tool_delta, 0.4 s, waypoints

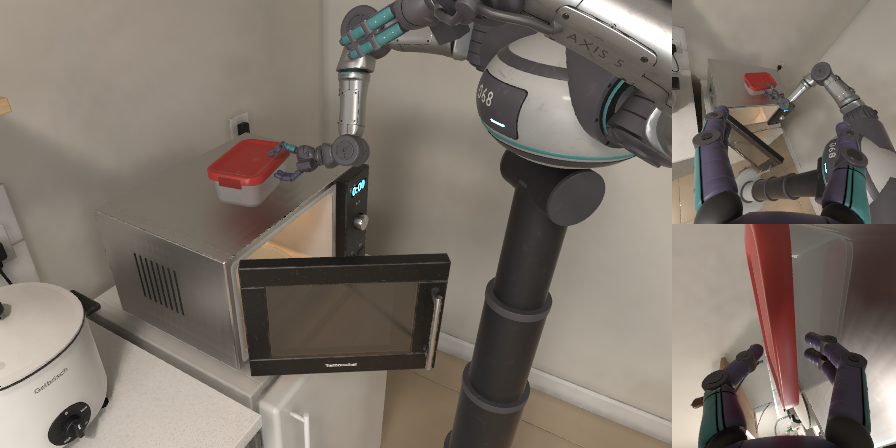R -123 462 964, -90 31 30, 29 95 -11, 34, tips 0 -23 96, 8 22 96, -8 22 96. L 55 94 521, -31 37 88, 79 -42 45, 83, tips 0 50 96, 8 -49 97, -8 -49 97. Camera 1671, 0 54 84, 100 -1 0

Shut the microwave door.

R484509460496502498501t500500500i500501500m500500499 L500500500
